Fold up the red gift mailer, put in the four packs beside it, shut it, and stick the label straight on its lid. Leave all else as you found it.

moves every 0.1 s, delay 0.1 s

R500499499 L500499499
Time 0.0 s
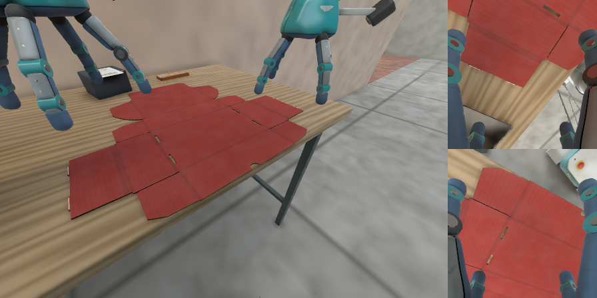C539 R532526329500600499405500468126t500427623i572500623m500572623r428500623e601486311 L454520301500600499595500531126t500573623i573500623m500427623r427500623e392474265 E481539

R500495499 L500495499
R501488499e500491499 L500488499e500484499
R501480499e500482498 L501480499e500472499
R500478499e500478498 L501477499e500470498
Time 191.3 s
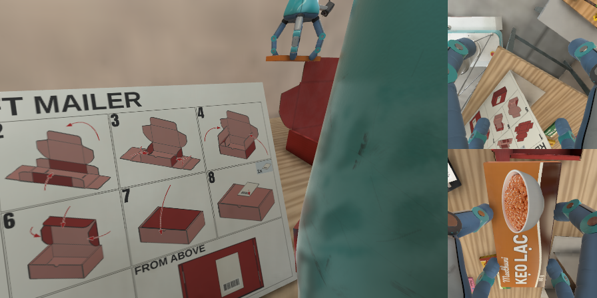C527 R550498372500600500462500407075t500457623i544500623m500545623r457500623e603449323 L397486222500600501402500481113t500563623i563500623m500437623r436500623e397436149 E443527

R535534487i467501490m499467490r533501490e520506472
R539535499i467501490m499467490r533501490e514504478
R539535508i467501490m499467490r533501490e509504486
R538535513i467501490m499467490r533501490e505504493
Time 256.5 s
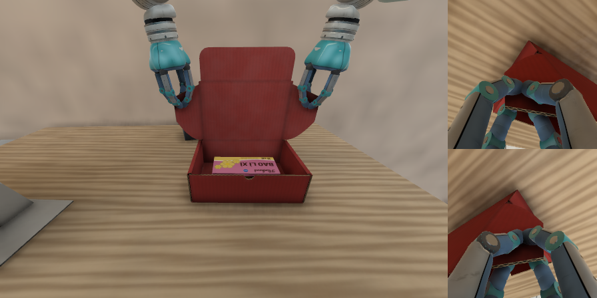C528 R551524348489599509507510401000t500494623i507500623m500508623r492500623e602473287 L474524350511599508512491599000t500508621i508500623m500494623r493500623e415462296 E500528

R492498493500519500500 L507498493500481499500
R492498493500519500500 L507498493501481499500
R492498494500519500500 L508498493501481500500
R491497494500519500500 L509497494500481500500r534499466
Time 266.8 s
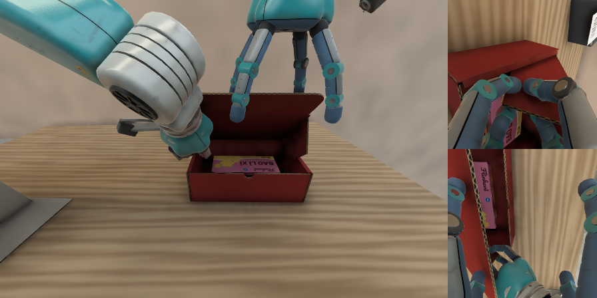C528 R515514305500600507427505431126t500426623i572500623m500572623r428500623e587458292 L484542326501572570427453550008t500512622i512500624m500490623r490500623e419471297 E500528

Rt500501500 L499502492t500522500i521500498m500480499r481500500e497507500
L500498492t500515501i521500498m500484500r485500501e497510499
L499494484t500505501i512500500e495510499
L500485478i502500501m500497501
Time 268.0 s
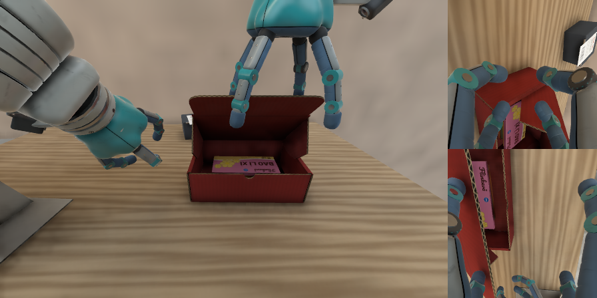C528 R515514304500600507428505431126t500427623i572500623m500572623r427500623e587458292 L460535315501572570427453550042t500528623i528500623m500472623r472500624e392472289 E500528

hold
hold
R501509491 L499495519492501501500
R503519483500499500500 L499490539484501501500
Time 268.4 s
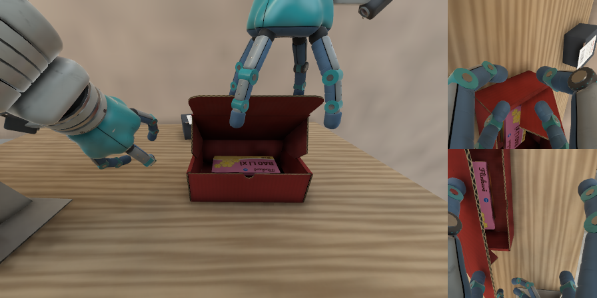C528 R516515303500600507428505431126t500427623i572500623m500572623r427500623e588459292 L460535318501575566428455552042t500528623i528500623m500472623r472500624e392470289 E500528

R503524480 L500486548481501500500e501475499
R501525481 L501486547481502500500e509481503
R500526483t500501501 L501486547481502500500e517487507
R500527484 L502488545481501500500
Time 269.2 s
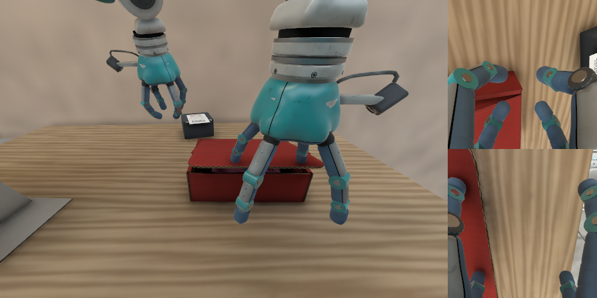C528 R516539290500600507428505431126t500427623i572500623m500572623r427500623e587473293 L470528353501597525430483570042t500528623i528500623m500472623r472500624e413463296 E500528

R500516492 L553498512
Rr502500500 L553499512
L551504512
L546512511
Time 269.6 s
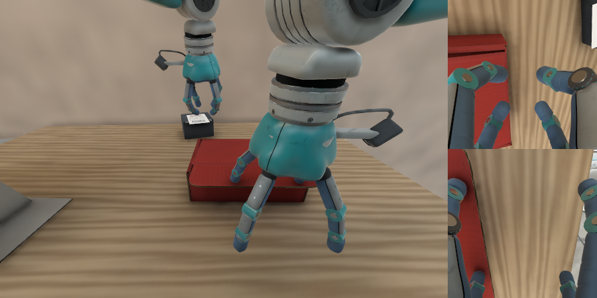C528 R516543288500600507428505431126t500428623i572500623m500572623r428500623e587476293 L493529359501597524430483570042t500528623i528500623m500472623r472500624e439467297 E500528

L529529507503500500500
L511542502504500500500
Rr500500501 L500530500
Rr499500500 L500510500
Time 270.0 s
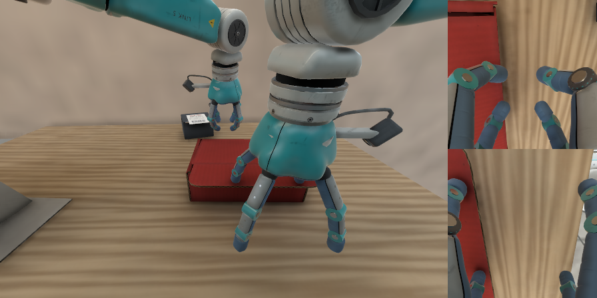C528 R516543288500600507428505431126t500428623i572500623m500572623r428500623e587476293 L501543360501596527431481569042t500528623i528500623m500472623r472500624e451477294 E500528

L500499500
Rt500500501
hold
hold
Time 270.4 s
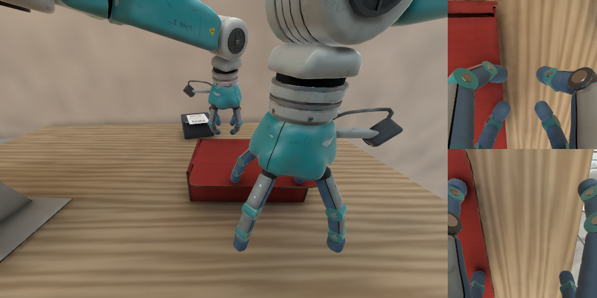C528 R516543288500600507428505431126t500428624i572500623m500572623r427500623e587476293 L500543360501596528430481569042t500528623i528500623m500472623r472500624e451477294 E500528

L500504499501500500500
R500502499t500500499 L499509500502501500500
R498518499500501500500 L499511500
R497534498 L500508499501500500500
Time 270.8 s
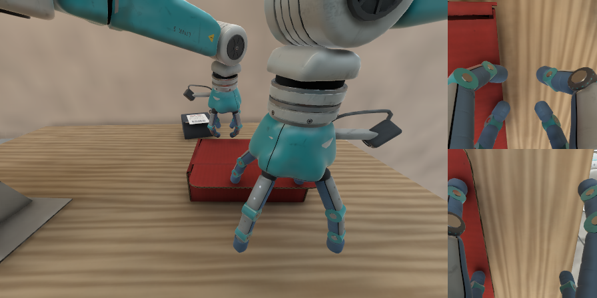C528 R516546288500600507428505431126t500428623i572500623m500572623r427500623e586478293 L500546361501596529431480570042t500528623i528500623m500472623r472500624e450479294 E500528

R498536497e494521499 L500504499
R499531498 L500502499m500499500
R500531498r502500501
R501529500500500500500 Li502500501m500498500
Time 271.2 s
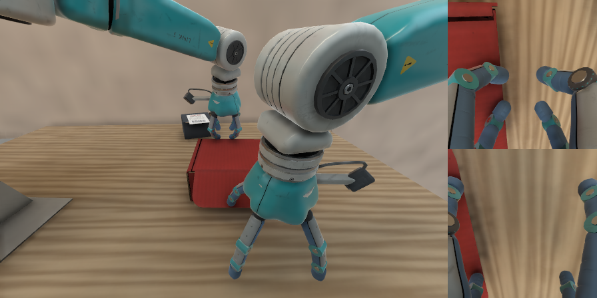C528 R515560288500600508428505431126t500426622i572500623m500572623r424500622e584486293 L500547361501595530431479569041t500528623i527500622m500473623r472500624e450479294 E500528

R501517506503500499500t500502501r504500502
R500502513507501500500t500500501 Lm500497501
R500489516509501500500 Li503500502
R500480518509500500500t500499500 Li505500502
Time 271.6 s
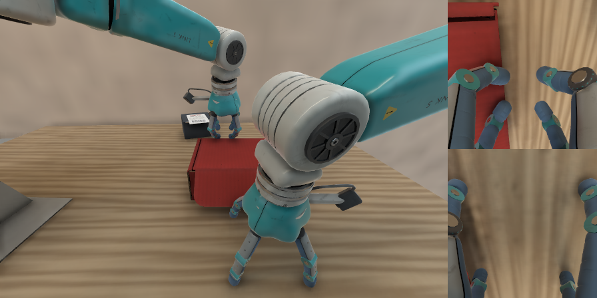C528 R515564291500599516428511432126t500428624i572500623m500572623r433500625e584488292 L500547361501595530431479569039t500528623i525500622m500475622r472500624e450479294 E500528

R500476519508500500500r494500498 Lm500495502
R500475519506501500500t500499499r492500497 Li507500502m500494502
R500473519502501500500r490500496 Li509500503m500493503
R500473520499501500500r489500495e503479502 Li510500503m500491503
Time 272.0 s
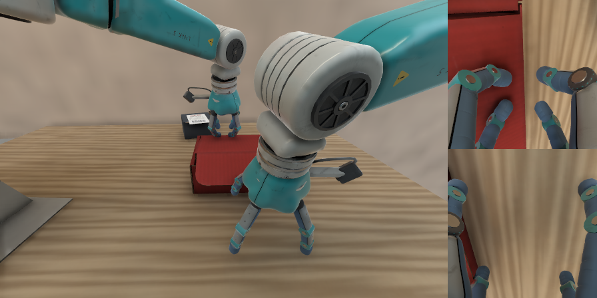C528 R515554297500597522428516432126t500429624i572500623m500572623r435500626e585482293 L500546362501595531431479569037t500528623i523500622m500477622r472500624e450479294 E500528

R500479526495501500500t500498499r487500495 Li511500503m500490503
R500486529492501500500t500497499r486500494 Li512500503m500488503
R500491522r484500493 Li513500504m500487504
R500493511t500498499r485500493 L501512494i514500504m500486504
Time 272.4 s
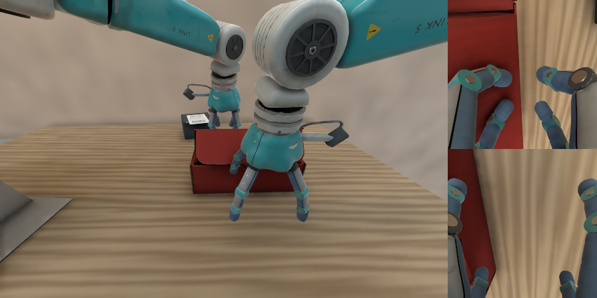C528 R516550306501599514428510431126t500427623i572500623m500572623r432500625e585478294 L500544362501595531431479569037t500528623i523500622m500477621r472500624e450478295 E500528

R500495505500502501500r485500493 Li515500504m500485504
Rt500501500r485500492 Li517500504m500484504
Rr485500492 Li518500504m500483504
Li519500504m500482504
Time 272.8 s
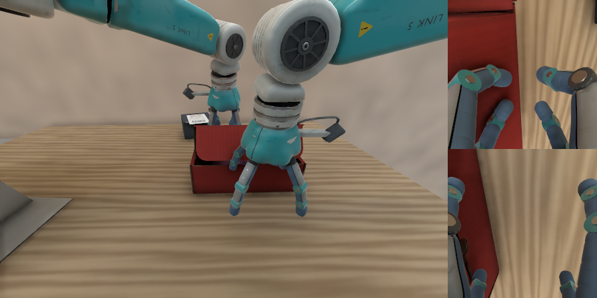C528 R516550306501599513428510431126t500427623i572500623m500572623r430500624e585478294 L500544362501595531431479569037t500528623i523500622m500477621r472500624e450478295 E500528

Rr485500492 Li520500504m500480505
Li521500504
R499495505502500501500 L501513494i522500504m500478505
R501494509504497501500r486500493 L501511494i523500504m500477505
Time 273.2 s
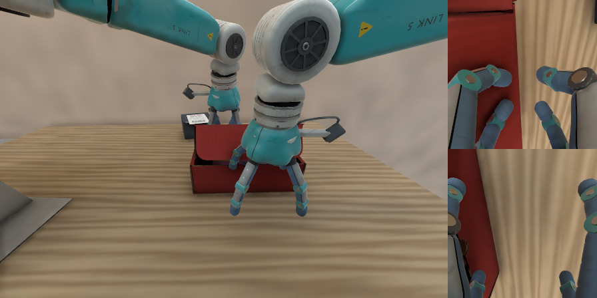C528 R516550306501599513428510431126t500427623i572500623m500572623r428500623e585478294 L500544362502595531431479569037t500528623i523500622m500477622r472500624e450478295 E500528

R502494513504496500500r486500493 L501509494i524500504m500476505
R501494515502498501500 Li525500504m500475504
R499494515500500501500 Lm500475504
R499494516499501501500r489500494 Li525500503m500474503
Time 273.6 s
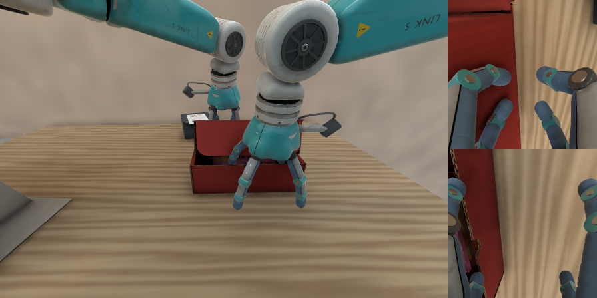C528 R517549311500599515431511428126t500427623i572500623m500572623r424500622e586477293 L500543362501595531430479569041t500528623i528500624m500473623r472500624e450477295 E500528

R499494514r491500495 Li522500502m500477502
R499495509r493500496
Rr494500497 Li513500501m500484501
Rr495500497 Li511500501m500486502
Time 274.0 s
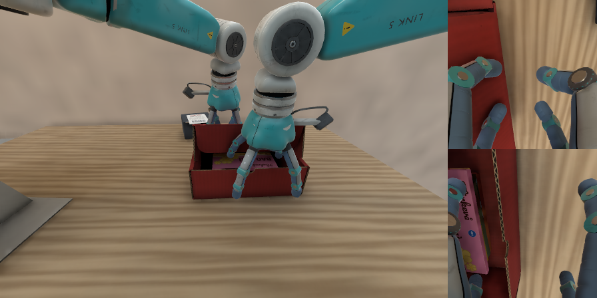C528 R517549314500599514431510428126t500427623i572500623m500572623r423500621e585477293 L500544362501595530431479569048t500528623i535500625m500466624r472500624e450477295 E500528

Rr496500497 Li510500501m500487502
R500497498500500501500r496500498 Li508500501m500488502
R502496491500499501500r496500498 Li507500501m500489502
R503496487501498501500 L502504494i505500501m500490501
R502497491r497500499 L503487492497500501500i504500501m500491501
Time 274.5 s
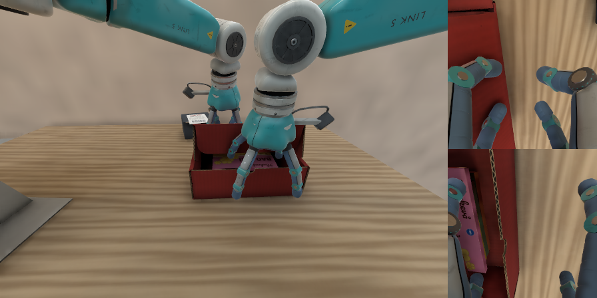C528 R517548311500599514432510427126t500427623i572500623m500572623r424500622e587476293 L500544361501596530431480569048t500528623i536500625m500466625r472500624e450477295 E500528

R501498497r497500499 L504472489495498500500i502500500m500493501
Rr498500499 L506469482490496500500i494500499m500501500
Rr501500500 L506478471485495500500i491500498m500510498
Rr502500501 L506484460485497499500i491500498m500512498
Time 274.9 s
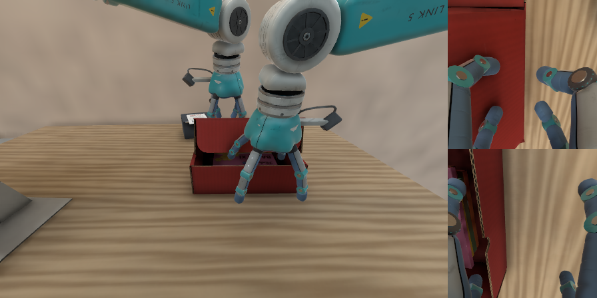C528 R517547311499599514432510427126t500427623i572500623m500572623r423500621e587476293 L502534355500598518428487568053t500528623i536500625m500462625r472500624e451471295 E500528

Rr502500501 L504487459487499499500m500510498
Rt500499500r502500501 L501493473i498500500m500505499
hold
Li503500501
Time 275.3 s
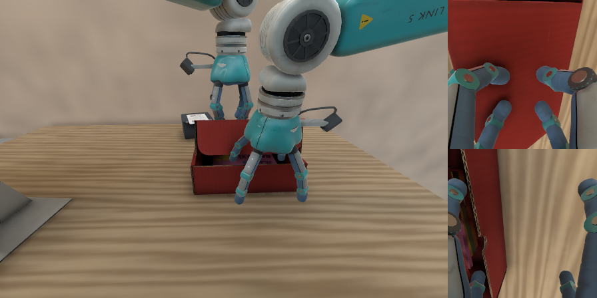C528 R517548310499599514432510427126t500428623i572500623m500572623r428500623e587476293 L503530342500600504427497568039t500528623i525500622m500475622r472500624e445468296 E500528

Lm500499500
R500498501 Li504500502m500498501
R501498503501500500500 L501499499i505500502
R501498506502500500500r497500499 L501500499500499500500m500497501
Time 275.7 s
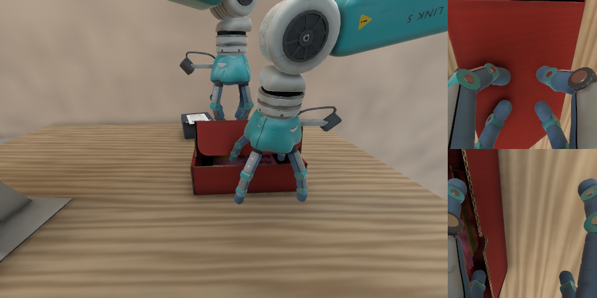C528 R517548311499599514433510427126t500428624i572500623m500572623r428500624e587476293 L503530342500600504427497568040t500528623i525500623m500475623r472500624e445468296 E500528

R501497508 L501502498i506500502
R500496507t500498499 L501505496500500500500m500497501
L501507494i507500502m500496501
R500495500t500497499r496500498 L501510493
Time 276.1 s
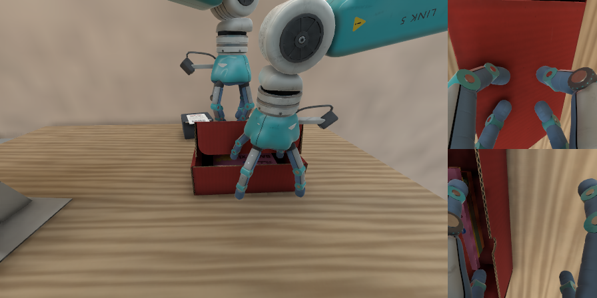C528 R517548313499599514433510427126t500429624i572500623m500572623r430500624e587476293 L503531341500600504426497568040t500528623i525500623m500474623r472500624e445469296 E500528

R499494497r495500498 L500513492i508500502
R499494495t500495498r493500497 L500516492i509500502m500495501
R499494494 L500518492m500494502
R499492495t500494498r491500496 L501519492i511500503m500493502
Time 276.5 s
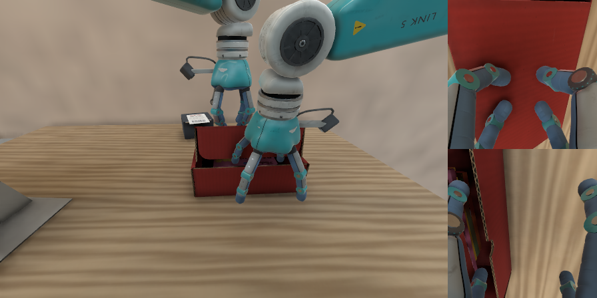C528 R518550310500599512433509427126t500430624i572500623m500572623r431500625e587477293 L503533339501600504426498567039t500528623i525500621m500475621r472500624e444470296 E500528

R499490498t500494497 Lm500492503
Rt500493497r490500495 L500515495i512500505m500491504
Rt500492496r489500495 Li513500505m500490504
Li514500506
R499488504t500491496r488500494 Lm500489505
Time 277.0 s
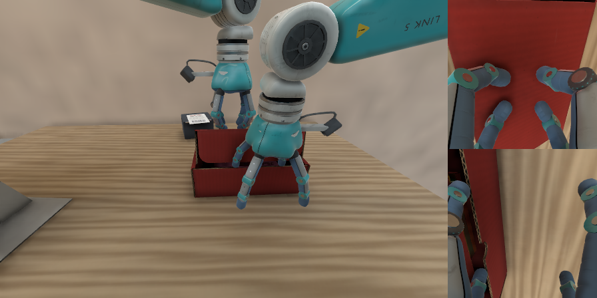C528 R518550310500599511432508427126t500430624i572500623m500572623r431500624e587478293 L503533339501600503426498567039t500528623i525500621m500475621r472500624e444470296 E500528

R499487506501500500500t500490496r487500494 Li515500506m500488505
R499486509498500500500e498490501 Li516500506
R500485511497500500500t500489496r486500494 Li517500506m500487505
R500485510499500501500t500489495r485500493 Li518500506m500486505
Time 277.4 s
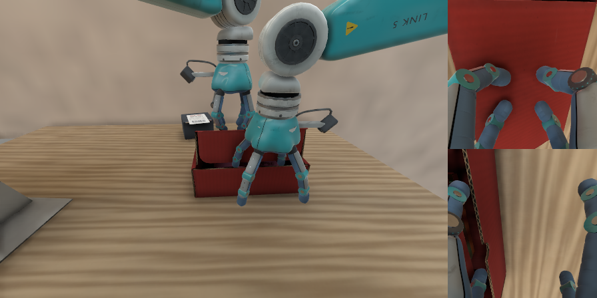C528 R518549311501600502433502426126t500430624i572500623m500572623r431500624e586477293 L504534339501600503426498567039t500528623i524500622m500476622r472500624e444470296 E500528

R500486507502501501500t500488495 Li519500506m500485505
R499487504504501501500t500488494r484500492 Lm500484505
R499487503t500487494 Li521500505
Rt500494497r486500493 Lm500487503
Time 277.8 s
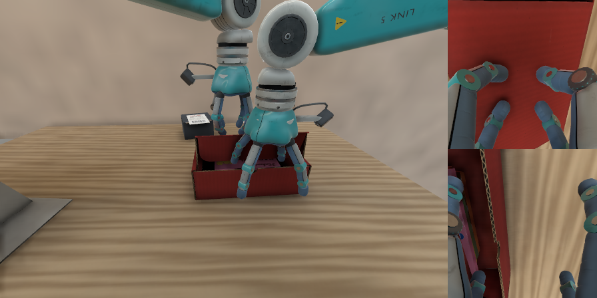C528 R518547312500600501433501426126t500420620i572500623m500572623r425500622e586476293 L503536339500600504426498567043t500528623i529500625m500471625r472500624e444471296 E500528

Rt500502501 Lm500488502
Rt500505502r491500494 Li516500502
Rt500506502r492500495
R500495503503501501500t500505502r493500495 L501506496i515500501m500489501
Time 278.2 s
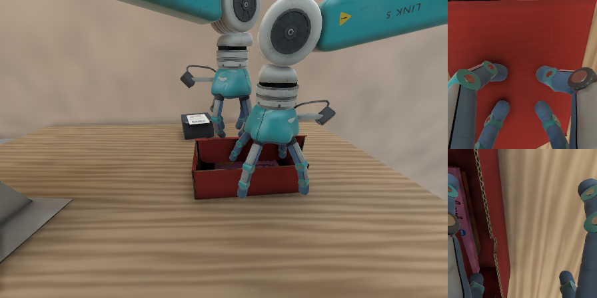C528 R518547312501600502434502425126t500424621i572500623m500572623r425500623e586476293 L503536339500600504426498567043t500528623i529500625m500471625r472500624e444471296 E500528

R501498501507500501500 L502506492500498500500
R502500497512499502500t500502501 L502507488500497500500i515500501
R502501493513499502500 L502506489500498500500i514500501m500490501
R501500490511500502500r491500495 L502505494i511500501m500493500
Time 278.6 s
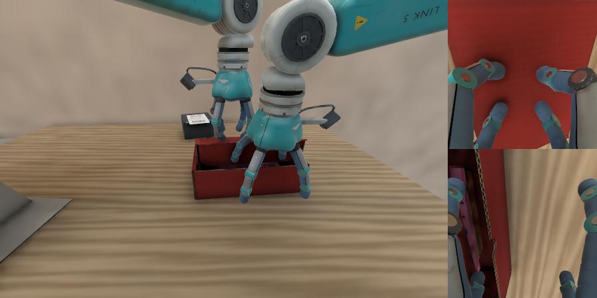C528 R519548311500599515436512424126t500427623i572500623m500572623r426500622e588476293 L504537336500600504424497565048t500528623i534500625m500466625r472500624e442471297 E500528

R501498487 L501507496i508500501m500496500
R502495484 L500508496i505500501m500499500
R502492479498501501500r494500497 L500509496i503500501m500502500
R502490477496501500500r496500498 L500509496i501500500m500506499
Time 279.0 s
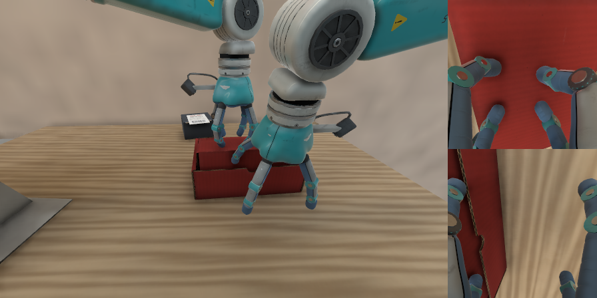C528 R519547305499598519435514425126t500427623i572500623m500572623r420500619e590475292 L504540334500600504424498565051t500528623i537500625m500463625r472500624e442473296 E500528

R501493484496500500500r504500503 L500506498500500500500i498500500m500508499
R501496493r507500504 Li497500499m500507499
Rr507500504 Li495500499
R500499499 Li494500499
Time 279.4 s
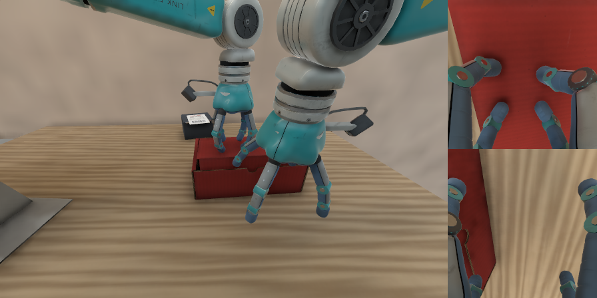C528 R520545301498599516435511425126t500427623i572500623m500572623r424500622e591474292 L504542334500600503424498565044t500528623i535500624m500471624r472500624e442474296 E500528

R502497500t500505500i496500500m500496500r507500501 L500500499t500496500i494500499m500506500r504500500
R516486503t500512500i488500500m500488500r514500501e516488495 L501506497499499500500i493500500
R531475508t500512500i488500500m500488500e529479489 L501512495i493500500
R537472516t500510500i489500500m500489500r511500500e535477485 L501515496498500500500i494500500
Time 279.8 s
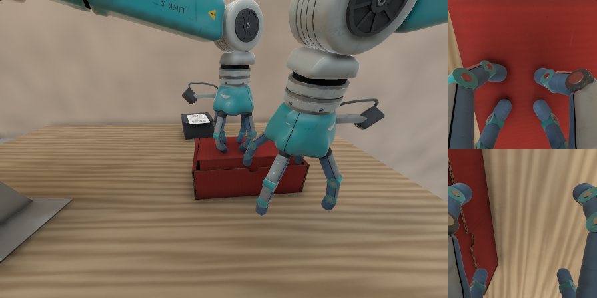C528 R526540302499599516435511425111t500438623i562500624m500562624r437500624e598469289 L504545333500600502424498564035t500524623i527500624m500476624r475500624e443475296 E500528

R535475523499500500500t500507500i489500500m500489500r510500500 L501514497498500500500
R529481533497500500500t500505500i489500500m500489500r511500500 L500513499
R523486541495500499500t500504500i489500500m500489500r511500500 L500510499i498500500m500499500
R519491545495500499500t500505500i489500500m500489500r511500500 Li499500499
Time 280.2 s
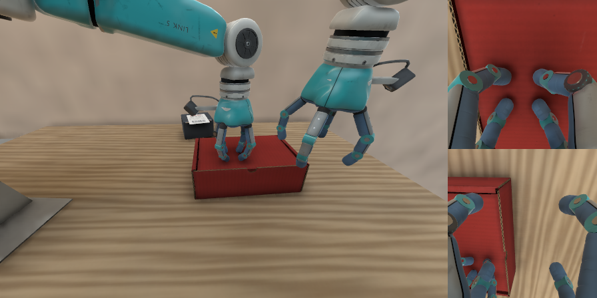C528 R540532319499599511435508424090t500446623i549500623m500549623r451500624e607464285 L504549333500600501424499564033t500524623i524500623m500477623r476500623e444478296 E500528

R517493547495500499500t500507500i489500500m500489500r511500500 L499502499
R516495548495500500500t500508500i488500500m500488500r511500500 L499484499499500500500m500499500
R515494547496500500500t500509500i488500500m500488500r512500500 L499466500500501500500
R516494546496499499500t500509500i488500500m500488500r512500500 L497467506504506503500i501500501
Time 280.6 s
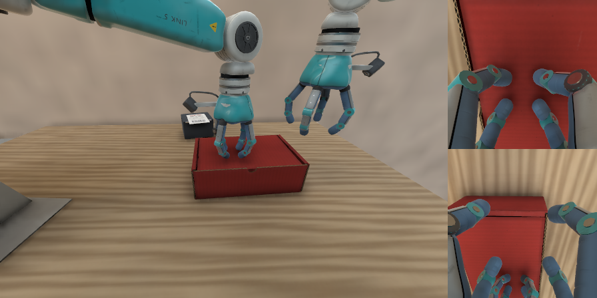C528 R547530336499600504435502424070t500454623i537500624m500537624r462500624e602465287 L504542333500600501424499565034t500524623i523500623m500476623r476500623e443474296 E500528

R515494543496499499500t500510500i487500500m500487500r513500500 L494482511507512506500
R509496527t500512500i487500500m500487500r513500500 L492492514508515508500
R503498509t500512500i494500500m500494500r509500500 L491494515509515508500
Rt500513499i494500499m500494499r507500499 L492493514509515508500
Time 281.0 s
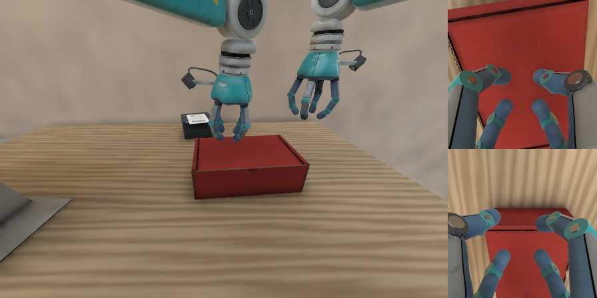C528 R551529348500600499436499423044t500467623i524500624m500524624r475500624e594467290 L501538339491599513439484578034t500524623i524500624m500476623r476500623e444470296 E500528

Rt500513499 L492493515509515509500
Rt500506497i487500495m500487495r513500495 L492494516509515509500
Rt500502500i498500500m500498500r502500500 L491495515509515508500
Rt500503499i495500498m500495498r505500498 L491495514510515508500
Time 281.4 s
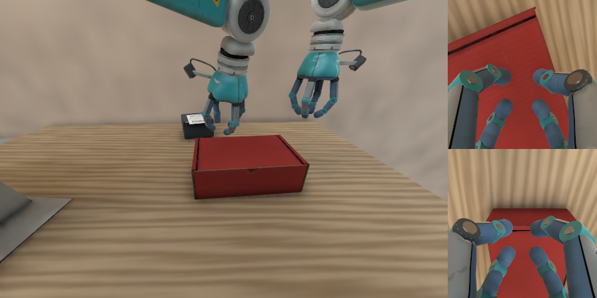C528 R551529348500600500436500423025t500478621i516500621m500516621r484500621e594467290 L497536347484594529461467586034t500524623i524500624m500476623r476500623e444467296 E500528

R500498499t500512496i487500493m500487493r514500493 L491496514510515508500
Rt500501501i502500501m500502501r498500501 L491498515509515508500
Rt500503499i494500498m500494498r506500498 L491499516509515508500
Rt500495503i510500505m500510505r489500505 L492499515509515508500
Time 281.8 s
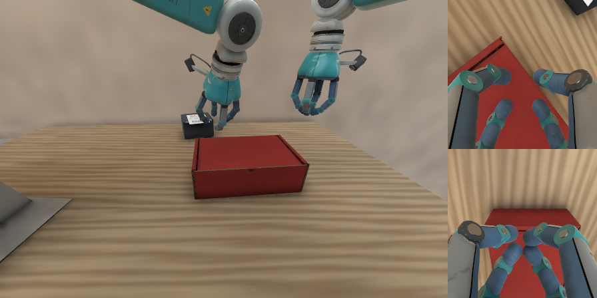C528 R551529348500600500436500423017t500482621i513500620m500513620r488500620e595467290 L493535354482587546486452586034t500524623i524500624m500476623r476500623e442465296 E500528

Rr492500503 L491500515509515508500
L491501515509515508500
L491503515509515508500
L491504515509515508500
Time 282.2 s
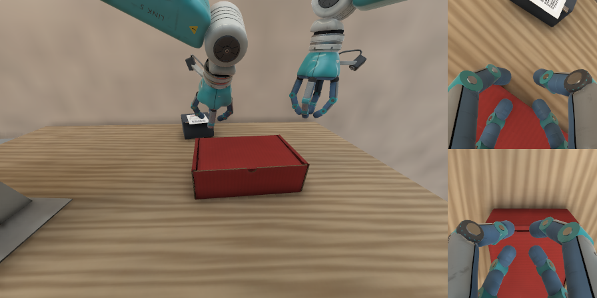C528 R551529348500600500436500423026t500480623i519500623m500520623r480500623e595467290 L490536361485578561511440579034t500524623i524500624m500476623r476500623e440465297 E500528

L490504515509515508500
L490505515509515508500
L491506515509515508500
L491506515509515508500
